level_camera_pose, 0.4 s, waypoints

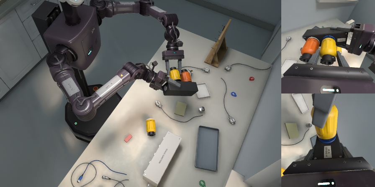R 178 1095 704, 88 39 -26, 39 -92 -6, 71. L 184 1090 804, 7 56 -82, -97 -16 -19, 55. Base. Camera 1363, 0 85 52, 100 0 0
R544774426588539474539408494071 L546772451507556418403484481055 B500500500

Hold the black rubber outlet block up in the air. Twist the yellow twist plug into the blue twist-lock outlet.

R544773429590538478537407493061 L546773447510556417402492483045 B500499500
